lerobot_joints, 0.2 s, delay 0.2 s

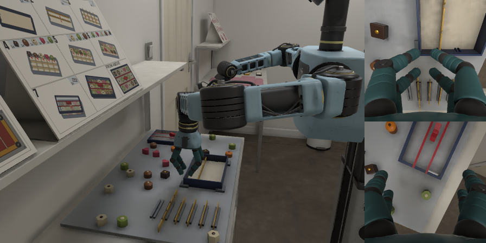R joints 105 86 -116 122 -100 56 -76, 462 -315 944, 38 18 -91, 42 -91 0, 112, tips 19 -66 131, 19 66 131, -19 66 131, -19 -66 131. L joints 89 35 -103 104 -95 77 -111, 445 101 895, 1 0 -100, -100 1 -1, 14, tips 19 15 131, 19 -15 131, -19 -16 131, -19 15 131. Torso joints 709. Base. Camera 250 999 1364, 22 -92 -32, -97 -23 1
{"right_j1.pos": 105.4, "right_j2.pos": 86.0, "right_j3.pos": -115.9, "right_j4.pos": 122.1, "right_j5.pos": -100.5, "right_j6.pos": 55.9, "right_j7.pos": -76.5, "right_grip.pos": 100, "right_thumb_x.pos": 18.6, "right_thumb_y.pos": -65.9, "right_thumb_z.pos": 131.1, "right_index_x.pos": 18.6, "right_index_y.pos": 65.9, "right_index_z.pos": 131.1, "right_middle_x.pos": -18.6, "right_middle_y.pos": 65.8, "right_middle_z.pos": 131.2, "right_ring_x.pos": -18.6, "right_ring_y.pos": -65.8, "right_ring_z.pos": 131.2, "left_j1.pos": 88.7, "left_j2.pos": 34.8, "left_j3.pos": -102.7, "left_j4.pos": 103.5, "left_j5.pos": -94.6, "left_j6.pos": 76.7, "left_j7.pos": -111.3, "left_grip.pos": 13, "left_thumb_x.pos": 18.6, "left_thumb_y.pos": 15.0, "left_thumb_z.pos": 131.2, "left_index_x.pos": 18.6, "left_index_y.pos": -15.3, "left_index_z.pos": 131.0, "left_middle_x.pos": -18.6, "left_middle_y.pos": -15.6, "left_middle_z.pos": 130.8, "left_ring_x.pos": -18.6, "left_ring_y.pos": 14.7, "left_ring_z.pos": 131.4, "t1.pos": 709.2, "forward.pos": 0.0, "left.pos": 0.0, "turn_left.pos": 0.0}

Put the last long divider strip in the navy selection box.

{"right_j1.pos": 105.3, "right_j2.pos": 85.9, "right_j3.pos": -116.0, "right_j4.pos": 122.0, "right_j5.pos": -100.6, "right_j6.pos": 55.8, "right_j7.pos": -76.4, "right_grip.pos": 100, "right_thumb_x.pos": 18.6, "right_thumb_y.pos": -65.8, "right_thumb_z.pos": 131.2, "right_index_x.pos": 18.6, "right_index_y.pos": 65.7, "right_index_z.pos": 131.2, "right_middle_x.pos": -18.6, "right_middle_y.pos": 65.7, "right_middle_z.pos": 131.2, "right_ring_x.pos": -18.6, "right_ring_y.pos": -65.7, "right_ring_z.pos": 131.2, "left_j1.pos": 89.6, "left_j2.pos": 47.9, "left_j3.pos": -105.3, "left_j4.pos": 103.6, "left_j5.pos": -94.2, "left_j6.pos": 74.5, "left_j7.pos": -123.9, "left_grip.pos": 12, "left_thumb_x.pos": 18.6, "left_thumb_y.pos": 14.7, "left_thumb_z.pos": 131.1, "left_index_x.pos": 18.6, "left_index_y.pos": -16.1, "left_index_z.pos": 130.9, "left_middle_x.pos": -18.6, "left_middle_y.pos": -15.4, "left_middle_z.pos": 130.8, "left_ring_x.pos": -18.6, "left_ring_y.pos": 14.6, "left_ring_z.pos": 131.5, "t1.pos": 710.2, "forward.pos": 0.0, "left.pos": 0.0, "turn_left.pos": 0.0}
